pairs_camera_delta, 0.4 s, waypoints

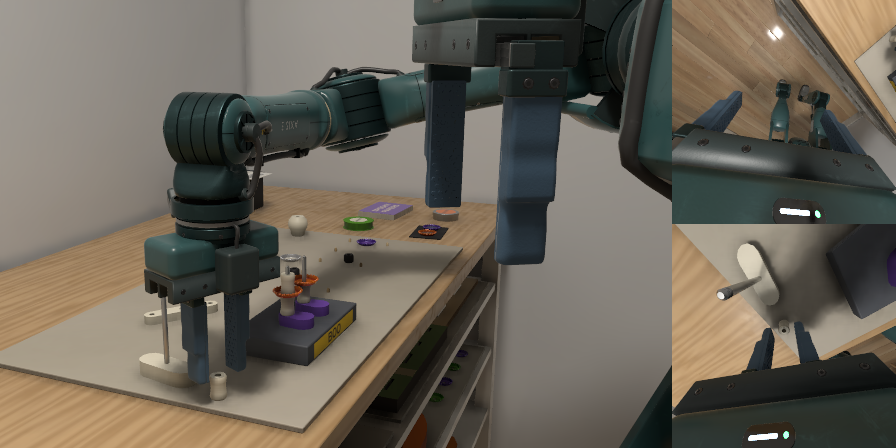R -107 124 649, -1 97 23, 73 -15 67, 29. L 73 -8 376, 0 97 24, -14 -23 96, 110. Base. Camera 1165, 0 -97 -24

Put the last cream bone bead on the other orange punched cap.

R: position x=-1 y=+15 z=+4 rotation rx=+0.0 ry=+0.0 rz=+0.1 | L: position x=+0 y=+0 z=+0
